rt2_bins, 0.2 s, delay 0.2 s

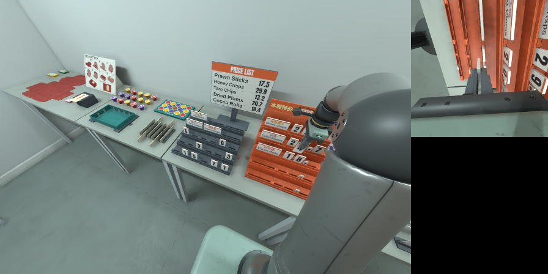R 519 -37 232, 0 0 -100, 100 1 0, 5. Base. Camera 5 183 684, 62 29 -73, 42 -91 0

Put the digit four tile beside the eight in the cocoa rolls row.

0 131 100 109 128 128 128 255 128 128 128
